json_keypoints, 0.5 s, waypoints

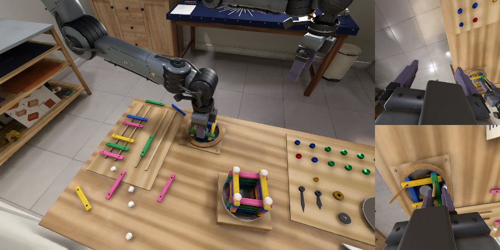R 448 -49 56, 0 0 -100, 46 -89 0, 23. L 594 270 220, 0 0 -100, 0 -100 0, 94. Base. Camera 705 -351 556, -48 44 -76, 70 71 -3
{"right": {"points": [448.1, -49.8, 176.2, 438.6, -30.1, 56.3, 458.3, -68.5, 56.2]}, "left": {"points": [593.6, 269.5, 339.7, 593.7, 212.5, 219.7, 593.7, 326.5, 219.7]}, "base": [0.0, 0.0, 0.000]}

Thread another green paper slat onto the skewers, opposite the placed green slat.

{"right": {"points": [438.0, -62.3, 243.8, 428.5, -42.7, 123.8, 448.1, -81.1, 123.7]}, "base": [0.0, -0.1, 0.000]}
